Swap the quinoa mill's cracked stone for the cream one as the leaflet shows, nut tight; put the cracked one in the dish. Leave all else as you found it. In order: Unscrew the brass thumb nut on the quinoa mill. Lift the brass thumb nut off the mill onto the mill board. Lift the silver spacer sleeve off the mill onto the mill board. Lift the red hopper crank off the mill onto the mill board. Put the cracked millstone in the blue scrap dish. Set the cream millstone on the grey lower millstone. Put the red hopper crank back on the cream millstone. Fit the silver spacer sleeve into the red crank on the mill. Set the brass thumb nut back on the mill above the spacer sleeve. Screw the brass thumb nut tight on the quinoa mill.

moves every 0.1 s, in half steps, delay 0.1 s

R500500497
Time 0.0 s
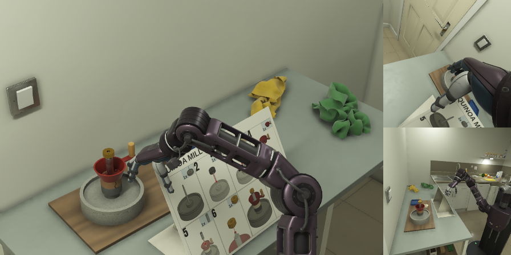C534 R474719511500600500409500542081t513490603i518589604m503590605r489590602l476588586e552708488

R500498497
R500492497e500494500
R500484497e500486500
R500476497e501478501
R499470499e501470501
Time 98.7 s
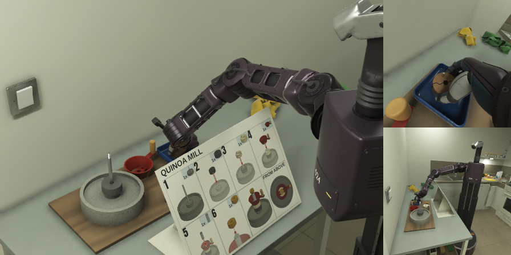C534 R488783631468590530567500574054t513507604i517573605m503573605r490567602l477568591e532697591

R513466487499494498500t500495500i500503500m500503500r500506500l501506500
R511464486496484493500t500493500i500505500m500505500r500509500l501506499
R509474485493474488500i500501500m500501500l500502499
R506482485491466486500i500501500l499504498
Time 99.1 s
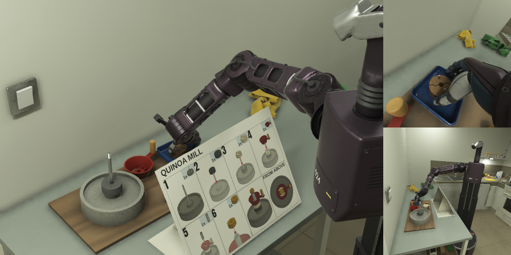C534 R489778630468591528564499577069t513499605i517580606m503580605r490578602l477579590e536692594

R505484483491460489500r499501500l499503499
R505482483492460491500
R505480481492460494500
R506480479492460496500
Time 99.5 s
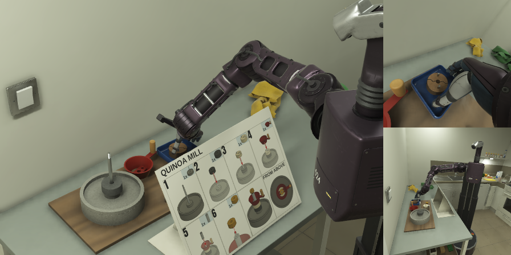C534 R490775626471594515543499590073t513496605i518581606m503582605r489582602l477581589e541687598

R508480481492458496500t500501500
R508480481492458496500
R508478481493458498500
R509478480493460501500
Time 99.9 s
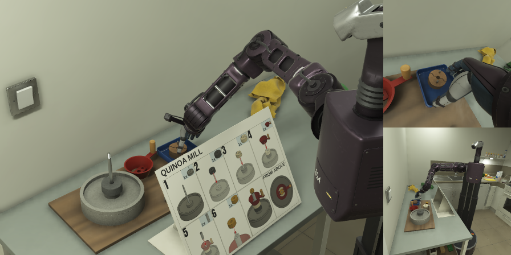C534 R492771622471596501516503599072t513497605i518581606m503582605r489582602l476582589e548681601

R509478480493460501500
R508480478493458501500
R506482479491458502500
R505484481493458504500
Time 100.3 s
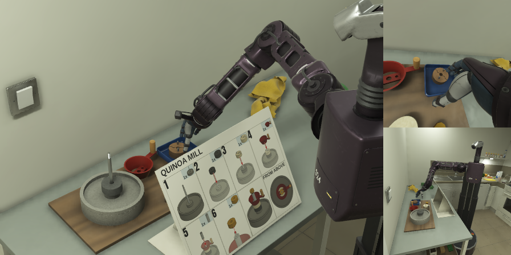C534 R493767618473596489488508599072t513497605i518581606m503582605r489582602l476582589e556676603

R505484481494460505500
R502488480495460504500
R501490479495460504500
R498494478494458505500
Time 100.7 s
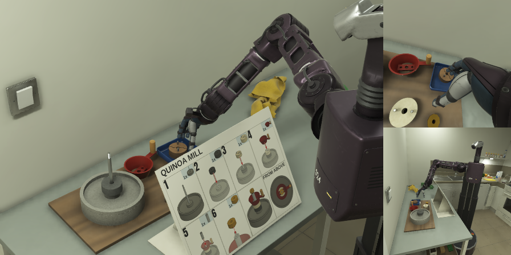C534 R494764614475594478461511591072t513497605i518581606m503582605r489582602l476582589e561671604

R496496480495458507500
R495500481497458505500
R494502479497460505500
R492504478497458505500
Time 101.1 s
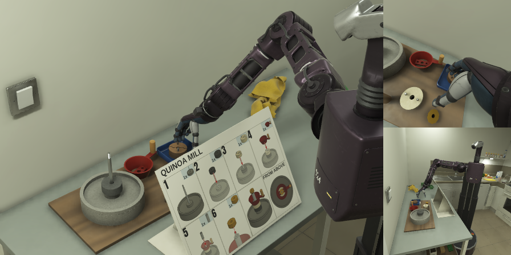C534 R494764610479593468436512576072t513497605i518581606m503582605r489582602l476582589e562670604

R491506479498460507500
R489508480498460507500
R486510480498460507500
R486512480499458506500
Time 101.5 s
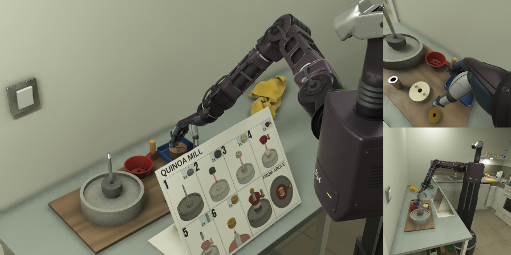C534 R492765607486591461417510555072t513497605i518581606m503582605r489582602l476582589e561673604

R486512480501458507500
R486512480501460507500
R488512479501460507500
R489512478501458507500
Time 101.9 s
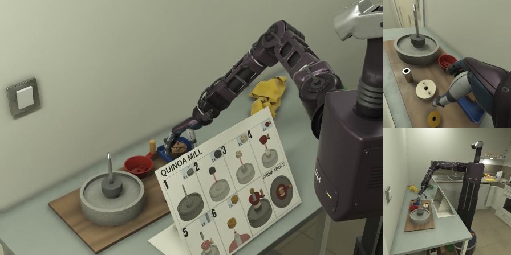C534 R490768603493591458405506529072t513497605i518581606m503582605r489582602l476582589e557677603

R489510478502460506500
R492510481501464504500
R495508481503466503500
R497508487503472503500
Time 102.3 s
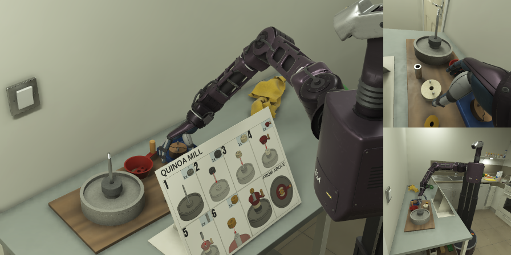C534 R488770599501591458400502503072t513497605i518581606m503582605r489582602l476582589e551680602

R500504490503480503500
R501502494
hold
R500500497500500500500
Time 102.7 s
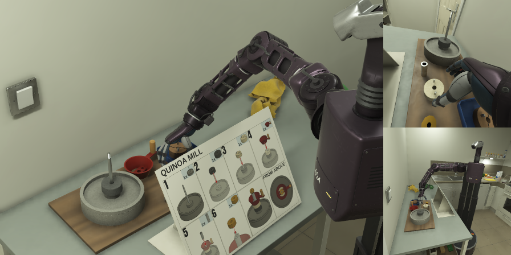C534 R488771597505591460401500488072t513497605i518581606m503582605r489582602l476582589e548682601

hold
hold
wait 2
R500516490
R500534482
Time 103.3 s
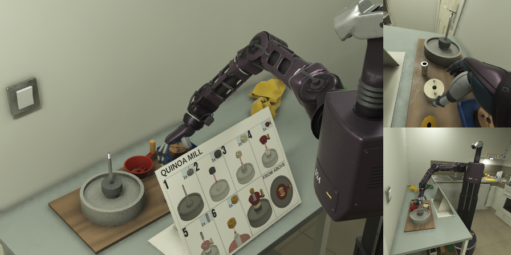C534 R488772597505591459401500488072t513497605i518581606m503582605r489582602l476582589e547682601

R501548476
R501550476e468528482
R502542480
R502530483t500505500i500496500m500494500r500494500l500495502
